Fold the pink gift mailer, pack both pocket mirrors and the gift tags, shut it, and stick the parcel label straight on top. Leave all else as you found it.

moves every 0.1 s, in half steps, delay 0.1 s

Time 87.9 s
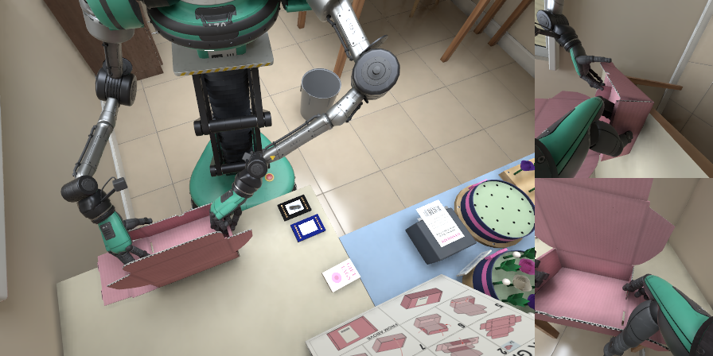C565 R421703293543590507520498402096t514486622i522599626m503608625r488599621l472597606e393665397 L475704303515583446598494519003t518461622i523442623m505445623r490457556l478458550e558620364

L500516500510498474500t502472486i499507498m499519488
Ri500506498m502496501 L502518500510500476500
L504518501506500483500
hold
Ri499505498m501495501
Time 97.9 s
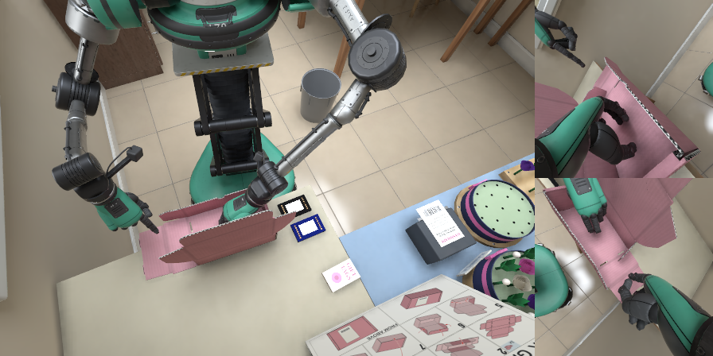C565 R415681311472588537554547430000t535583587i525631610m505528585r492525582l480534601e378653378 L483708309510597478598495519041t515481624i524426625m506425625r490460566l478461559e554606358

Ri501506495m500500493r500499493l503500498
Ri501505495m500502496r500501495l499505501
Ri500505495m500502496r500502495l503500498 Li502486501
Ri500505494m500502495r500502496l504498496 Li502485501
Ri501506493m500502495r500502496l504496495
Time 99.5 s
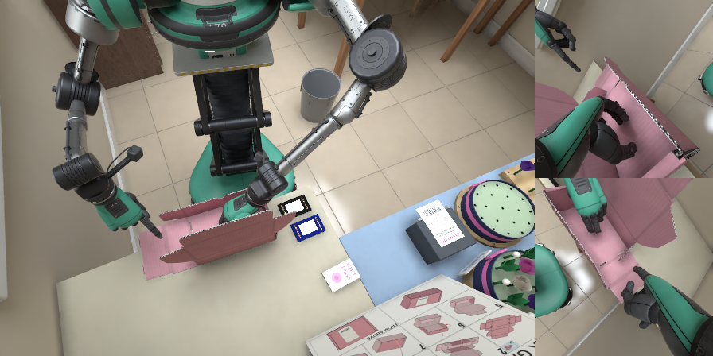C565 R415681311472588537553547430000t531583587i527644597m505540564r490535560l486529586e379653377 L483708309510597478598495519041t515481624i524426625m506425625r490460566l478461559e555605358

R558532452503512503500l501499496
R547554463502510500500l501499496
R531564489l501500496
R524560510l500500496
R528544521l500500496 Li502483500
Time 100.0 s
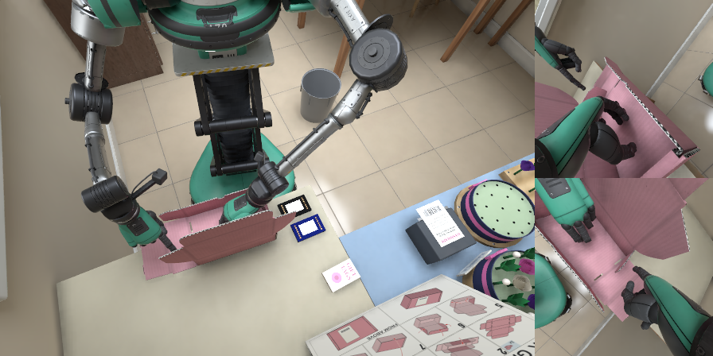C565 R427692304473587541548549427000t531583587i527644597m505540564r490538557l486528581e388655373 L483708309510597478598495519042t515481624i524425625m506425625r490460566l478461559e555605359

R539524525l501499495
R551506520l501499495
R557500511l501499495
R558498499l500500496
R553500485l500500496
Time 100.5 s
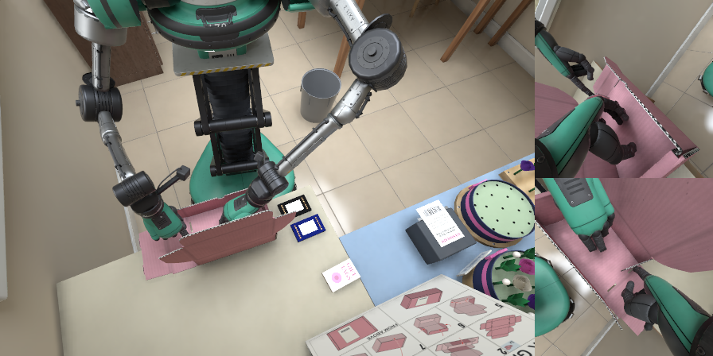C565 R440696309474588540548548427000t531583587i526643597m505540564r490538557l483527576e393658374 L483708309510597478598494519042t515481624i524425625m506425625r490460566l478461559e555606359

R546500476i502501498l501501496
R538502469i502502496l501501496 Li503483501
R512498484500500500500i502502496l501501496
R462488514i501503496l501501496
R420476535i500502498l501501496
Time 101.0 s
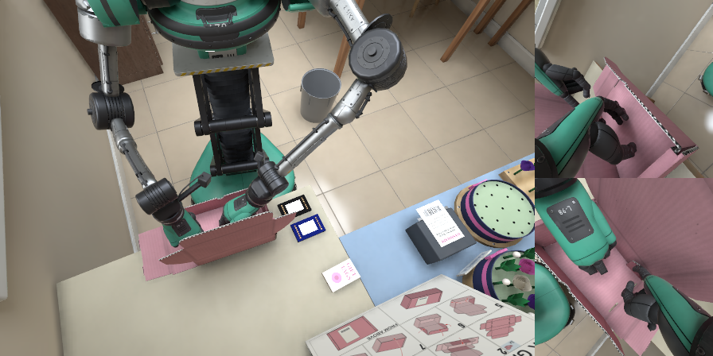C565 R445695306473587541548549427000t531583587i528645594m505540564r490538558l483528570e397657370 L483708309509597478598495519042t515481624i524424625m506425625r490460566l478461559e555605358

R400468535i498498504l501501496
R396468532i498498503l500501496
R397472538l500502497e435490553 Li503485501
R410480556l500502497
R429490578l500502497
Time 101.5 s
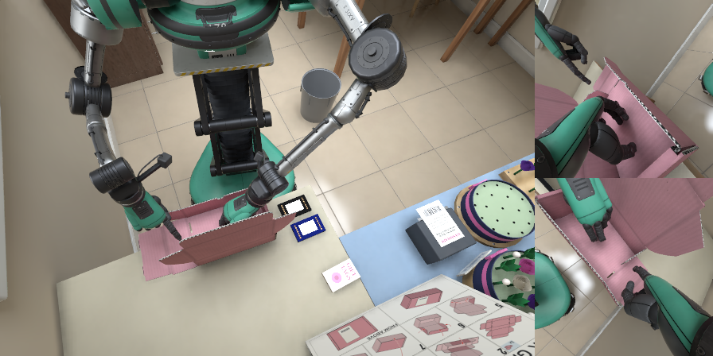C565 R422688315474588540548548426000t531583587i526643597m505540564r490538558l482530565e379656384 L483708309510597478598495519042t515481624i524424626m506425625r490460566l478461559e555605359

R446504596l500502496
R454512603
R472528588l500502497 Li502485500
R496550552l500502497
R514556511l500502497 Li503486500
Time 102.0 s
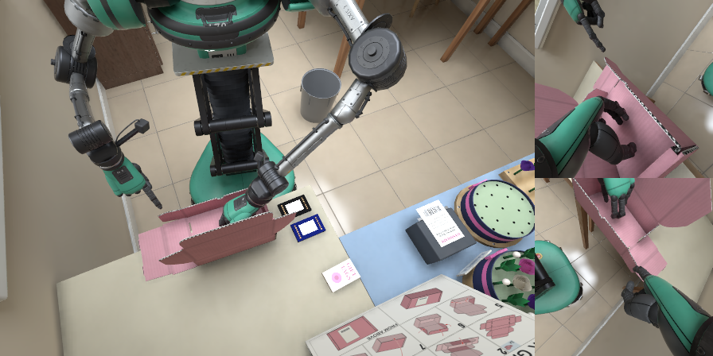C565 R411693339474588540548548426000t531583587i526644596m505540564r490538558l480533559e369653407 L483708309510597477598495519042t515481624i523424626m506425625r490460566l478461559e555606359

R517534471l500502497
R514510446l500503497 Li503486501
R516498438
R523496442l500502498 Li503487501
R534494448i501500500
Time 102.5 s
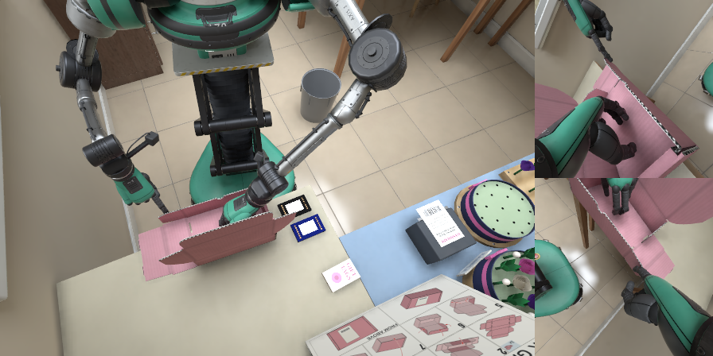C565 R415697329473587541548549427000t531583587i526643597m505540564r490538558l479536555e374656396 L483708309510597478598495519042t515481624i524424625m506425625r490460566l478461559e555605359

R544494459i501501500l500501499
R554492471i501501500
R556492486i501503497
R556490504i502504495
R554492522i502504494e528516502 Li502487501
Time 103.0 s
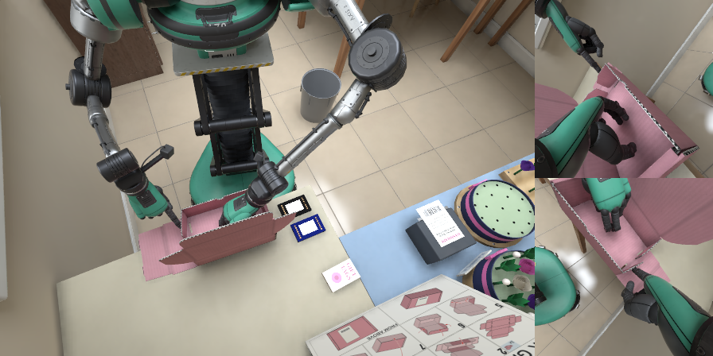C565 R429695323473587541548549427000t531583587i526644597m505540564r490538558l479538554e382659387 L483708309510597478598495519042t515481624i524425625m506425625r490460566l478461559e555605359

R547494535i502504494
R537498543i503504494
R527502545
R514504536i503504494
Ri501504494
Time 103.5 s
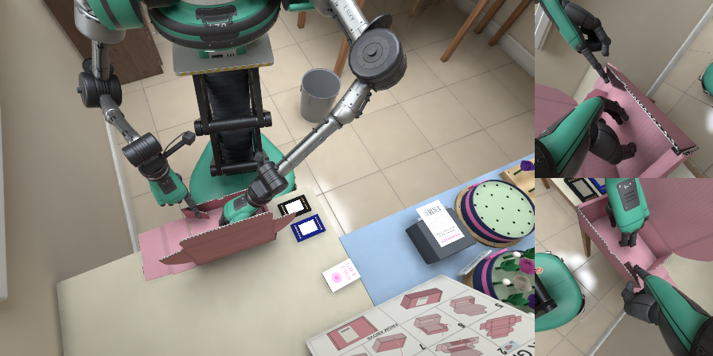C565 R438694333473588540548548426000t531583587i529649590m505540564r490538558l479538554e385661392 L483708309510597478598495519042t515481624i524424626m506425625r490460566l478461559e555606359

Ri500503495
R498502498i498500499
Ri497497504
Ri496496506
Ri497497505
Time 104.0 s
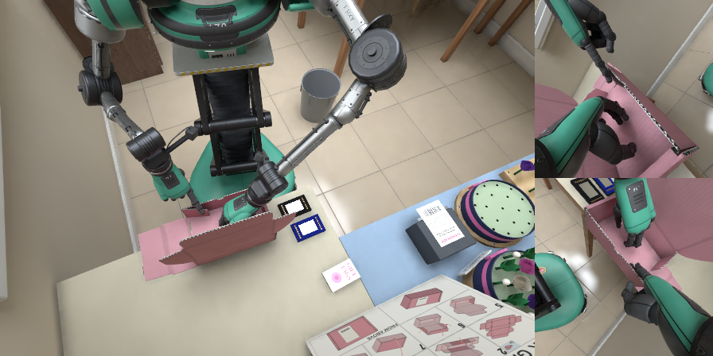C565 R438694334474588540548548427000t531583587i526647592m505540564r490538558l479538554e385661392 L483708309510597478598495519042t515481624i524424626m506425625r490460566l478461559e555605359

Ri499500500
R489502485i501501498 Li503488501
R468506452i503501498
R443506436498504500500i504498502
R421496458491514496500i503494507
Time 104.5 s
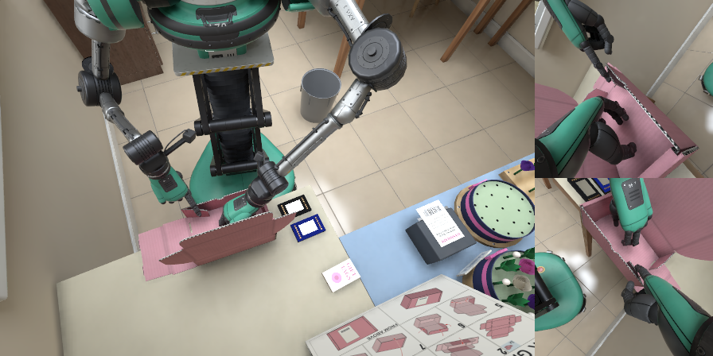C565 R434695328473588540548548427000t531583587i527648591m505540564r490538558l479538554e384660389 L483708309510597477598495519042t515481624i524424626m506425625r490460566l478461559e555605359

R409484494485526493500i500495506
R404476526480536489500i498498503
R413492542476538488500e463484629
R437538545470534489500e493486652
R458578542463530492500
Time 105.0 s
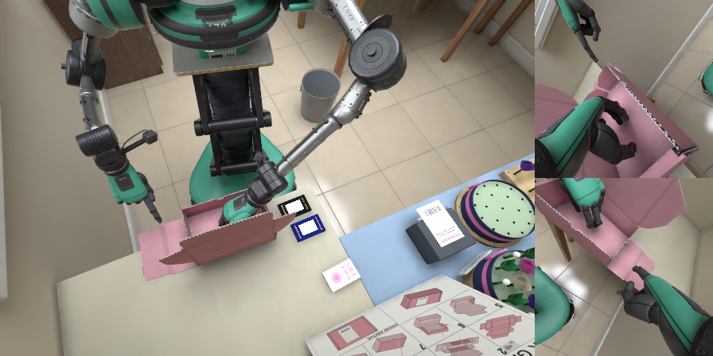C565 R412693330491595530530531410000t531583587i527643597m505540564r490538558l479538554e373656415 L483708309510597477598495519042t515481624i524425626m506425625r490460566l478461559e555606359

R467598538461528493500 Li502487500
R471602528464524494500
R479606512472516496500 Li502488500
R492600490480508498500
R507582467486502499500
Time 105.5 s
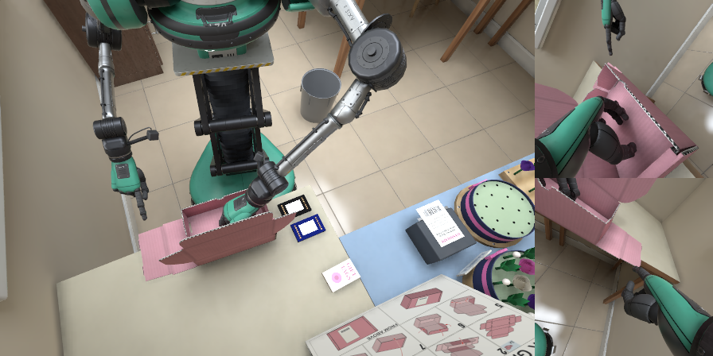C565 R405720335500600501512501401000t531583587i527643597m505540564r490538558l479538554e383653439 L483708309510597478598495519042t515481624i523424625m506425625r490460566l478461559e554606358

R517554451492500500500 Li503489501
R522524439
R522492446 Li503489502
R516454467
R510426490504500501500
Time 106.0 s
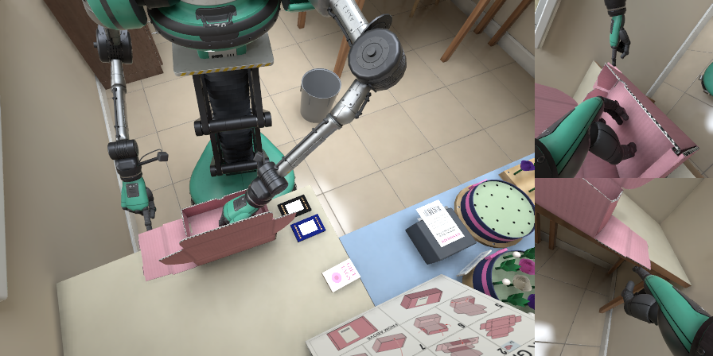C565 R409725324500600497512497401000t531583587i527643597m505540564r490538558l479538554e387660430 L483708309510597478598495519042t515481624i524425625m506425625r490460566l478461559e554605358

R510414500510500500500i499501498
R518414504516500502500i499502497
R526416504520498502500i499503495
R531420507522498501500i501504495
R537422508524498501500i502504496 Li502488501
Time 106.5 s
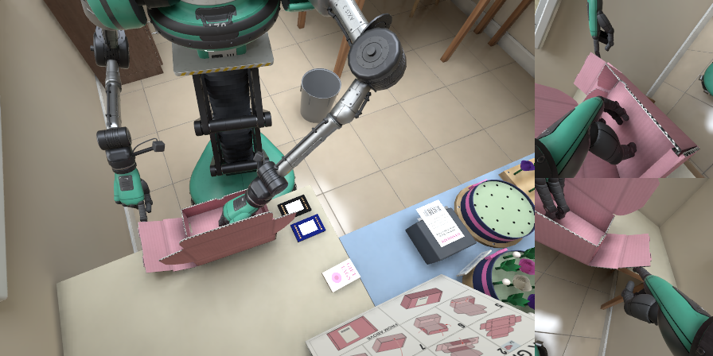C565 R414702326499599510512510401000t531583587i525644595m505540564r490538558l479538554e385661424 L483708309510597478598495519042t515481624i524425626m506425625r490460566l478461559e554605358

R543424510526494504500i503499502
R549428509528484504500i503497504
R554436508529470507500i503494506
R558446505529454509500i501496504
R562466498525442508500i500498502
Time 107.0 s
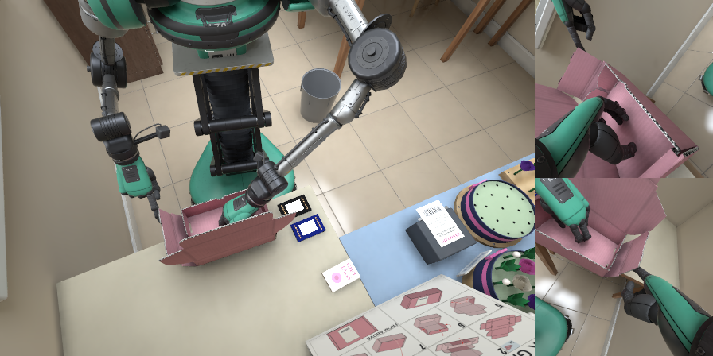C565 R427684329489594531528533410000t531583587i528640600m505540564r490538558l479538554e386663402 L483708309510597478598495519042t515481624i524425626m506425625r490460566l478461559e554605358

R562492489521436507500i498502498
R554518486515440505500i498506494
R537542482511454507500i502508490
R518548484507472504500i506508490
R505530489504488501500i508504494
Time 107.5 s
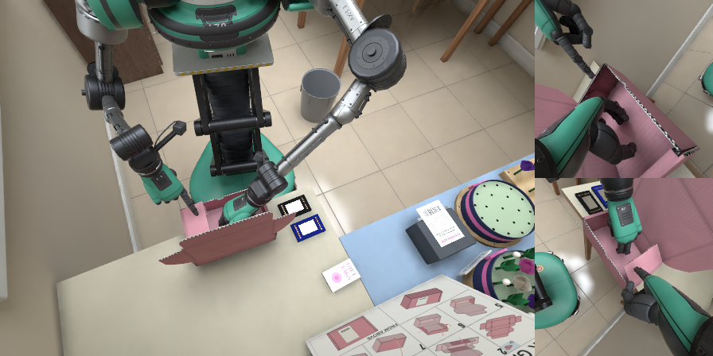C565 R437689326468589534560546435000t531583587i525646593m505540564r490538558l479538554e389662386 L483708309510597478598495519042t515481624i524425626m506425625r490460566l478461559e554605358

R501510496502496500500i509503494
Ri507503494
Ri502502496
R492490498500498500500i496502497
R478458497498492498500i490500500
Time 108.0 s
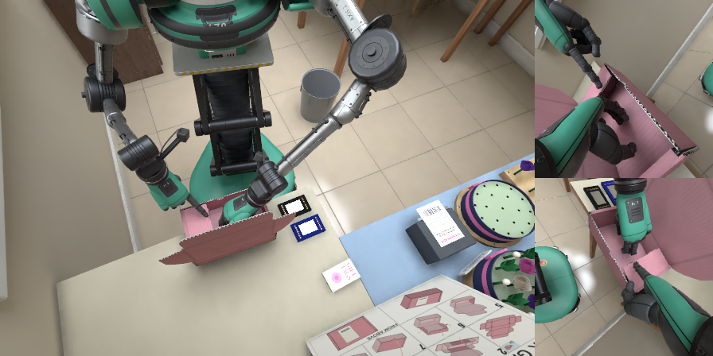C565 R437690326468588533561547436000t531583587i533650588m505540564r490538558l479538554e389661386 L483708309510597478598495519042t515481624i524425626m506425625r490460566l478461559e554606358

R454434496495486495500i488499501e444466485
R427430496494486492500i489498502e399440492
R407440495490486488500i495500500e386428515
R397452495489486485500i505503496
R402464488484480482500i509501499 Li503488500
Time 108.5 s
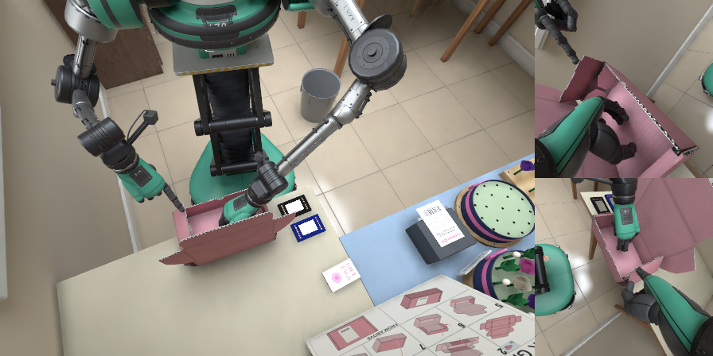C565 R418673324472593522573536441000t531583587i520648591m505540564r490538558l479538554e367649389 L483708309510597478598495519042t515481624i524425626m506425625r490460566l478461559e555605359

R426482473476466478500i507498503
R456496457470450477500i503496505
R486506446468442480500i501496505
R507510440465438482500
R516512440465436484500 Li502489501
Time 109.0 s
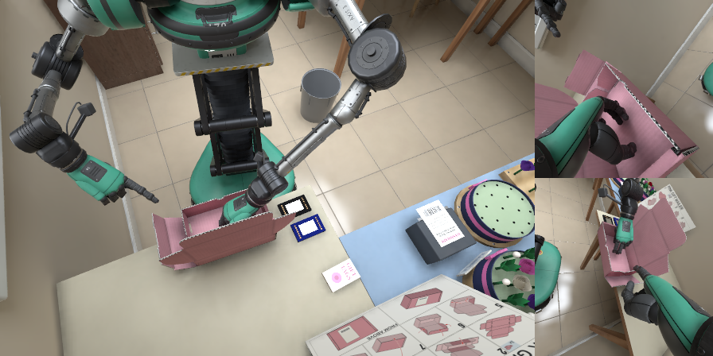C565 R409672314486599492594511468000t531583587i527644596m505540564r490538558l479538554e363647395 L483708309510597478598495519042t515481624i524424625m506425625r490460566l478461559e554606358

R517512440465436484500
R517514440465436484500e526512459
R518514438465436482500 Li502490502
R518514438465436482500
R514512446471446485500
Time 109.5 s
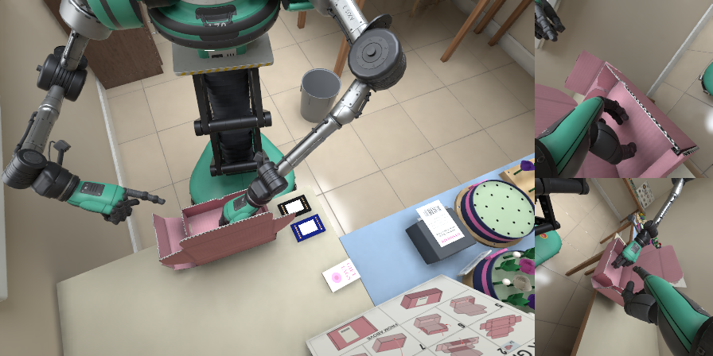C565 R416675297519590461595493530000t531583587i527643597m505540564r490538558l479538554e370649383 L483708309510597478598495519042t515481624i524425625m506425625r490460566l478461559e554605358

R507508469481470492500
Li503489501
hold
hold
hold
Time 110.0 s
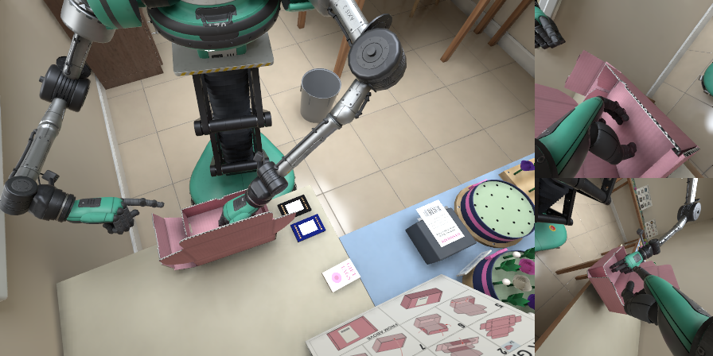C565 R417675293528586457590493543000t531583587i527643597m505540564r490538558l479538554e372649380 L483708309510597478598495519042t515481624i524425626m506425625r490460566l478461559e554606359

Rt500500499
Rt499496506i500497504m500499502 Li502488501
Rt498481523i499488513m500497516r500500501
Rt492442539i498479519m500519548r500501504l500500501
Rt488424531i498472520m501549556r500500503
Rt488435513m501561540r500502505l500501504
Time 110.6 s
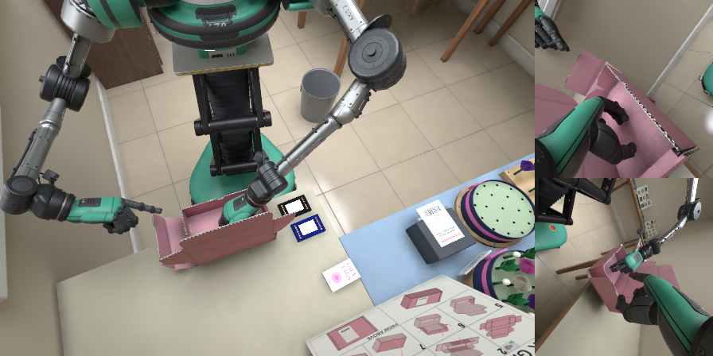C565 R417675293528586457590493543042t524532626i525621617m505557613r490538561l478538555e372649380 L483708309510597478598495519042t515481624i524425626m506425625r490460566l478461559e554605359

Rt492462499i499487507m501541513r500501504
Rt496478495i499492503m500520500
Rm500512499r500500502 Li503488501
Ri500498501m500508499r500501501l501501501
Rr500501501
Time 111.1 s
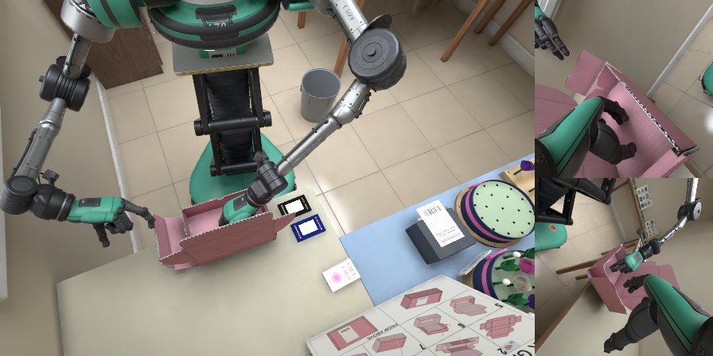C565 R417675293528586457590493543096t515489623i524606624m506605626r490540565l478539559e372649380 L483708309510597478598495519042t515481624i524425626m506425625r490460566l478461559e554605359

hold
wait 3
R501504496t500502501i500499500m500499500
R500514492t500512501i500494501m500494500
R497526485t500517501i500489501m500488500
R498534483i500486500m500488500 Li502488500
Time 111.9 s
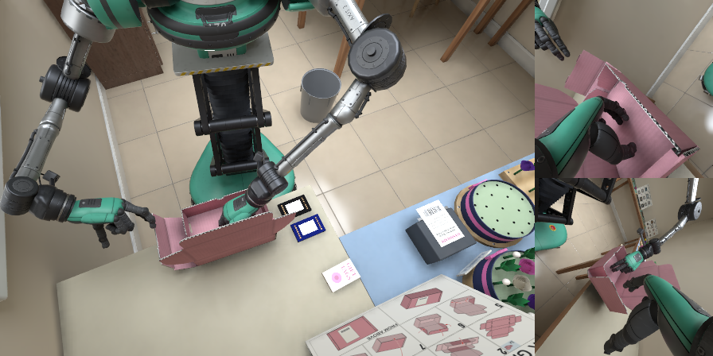C565 R417678292528586457590493543085t515499624i524599625m506599625r490540566l479539559e373649379 L483708309510597478598495519042t515481624i524425626m506425625r490460566l478461559e554605359

R498534483t500510500i500488500m500488500
R500534484i500495500m500490500
R503532486t500512500i500496501m500495500r500500499
R520522494501500496500t500501500i500498500r500499500
R538508504504500493500t500504500i500497500m500497500r500499500
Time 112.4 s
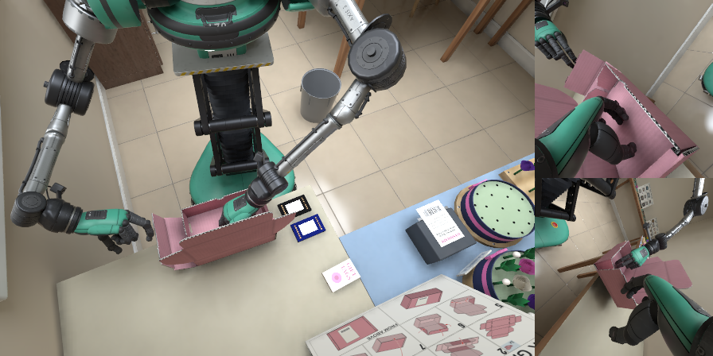C565 R419686289529586457590492543058t515513624i524586626m506586625r490540566l479539559e376650377 L483708309510597478598495519042t515481624i524424625m506425625r490460566l478461559e554606359

R548498513504500491500t500496500m500498500r500500501 Li503489502
R552492516504500491500
R554490516502500492500
R552494516502500492500m501500500
R548500513502500490500
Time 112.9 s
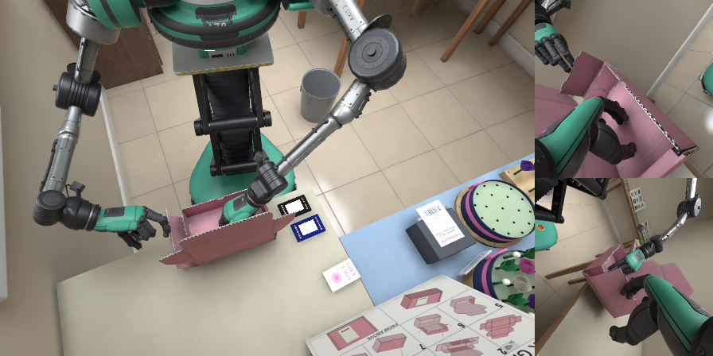C565 R431684293534585459589485543060t515510624i524585626m506584625r490540567l479539559e379654379 L483708309510597478598495519042t515481624i524425626m506425625r490460566l478461559e554605359

R544508512504500491500
R544512512504500493500
R544516512504500493500
R542518512502500492500
R539524511502500492500
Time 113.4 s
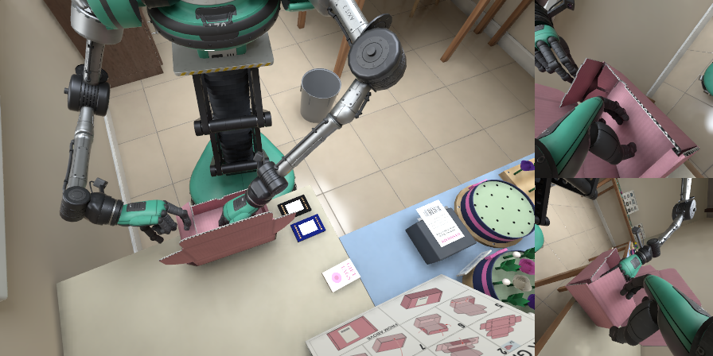C565 R443686297540583462588477542059t515509624i524584626m507584625r490540567l479539559e384657381 L483708309510597478598495519042t515481624i524425626m506425625r490460566l478461559e554605359

R527532506 Li502488501
R516542504i500501499
R502546498
R495544497
R493528496
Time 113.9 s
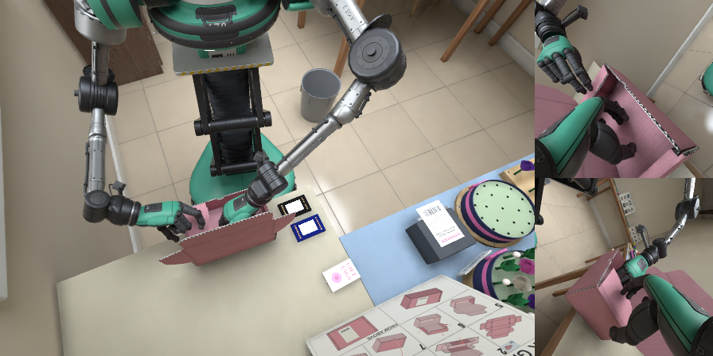C565 R448696298543582462587474542061t515509624i523586625m507584625r490540567l479539559e387659383 L483708309510597478598495519042t515481624i524425626m506425625r490460566l478461559e554605359

hold
Ri501498501
hold
Rt500503500i501495501m499497500
R500502498t500505500m499495500
